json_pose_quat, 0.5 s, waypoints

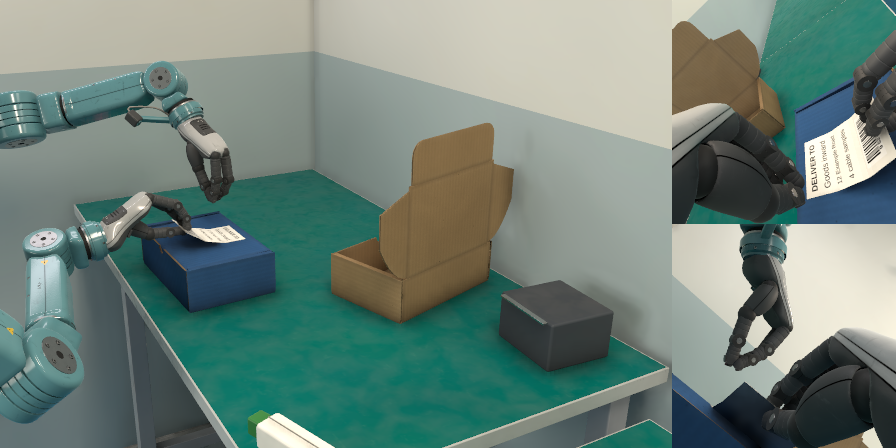R 600 32 905, 88 0 -47, 47 0 88, 0, tips 16 42 124, 22 53 125, 5 53 124. L 681 86 936, 2 -7 -100, -39 92 -7, 0, tips 15 -43 124, 21 -53 125, 4 -50 125. Base. Camera 201 -1166 1374, 48 81 -35, 86 -51 0
{"right": {"position": [0.600, 0.032, 0.905], "rotation": [0.364, 0.606, 0.606, 0.365], "gripper": 0.000, "thumb": [0.016, 0.042, 0.124], "index": [0.022, 0.053, 0.125], "middle": [0.005, 0.053, 0.124]}, "left": {"position": [0.681, 0.086, 0.936], "rotation": [0.005, -0.201, 0.979, -0.037], "gripper": 0.000, "thumb": [0.015, -0.043, 0.124], "index": [0.021, -0.053, 0.125], "middle": [0.004, -0.050, 0.125]}, "base": [0.000, 0.000, 0.000]}

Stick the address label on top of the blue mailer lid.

{"right": {"position": [0.599, 0.032, 0.895], "rotation": [0.363, 0.606, 0.606, 0.364], "thumb": [0.018, 0.052, 0.120], "index": [0.021, 0.043, 0.121], "middle": [0.005, 0.049, 0.123]}, "left": {"position": [0.681, 0.036, 0.892], "rotation": [0.005, -0.132, 0.991, -0.032], "thumb": [0.015, -0.046, 0.123], "index": [0.021, -0.051, 0.124], "middle": [0.004, -0.048, 0.124]}}
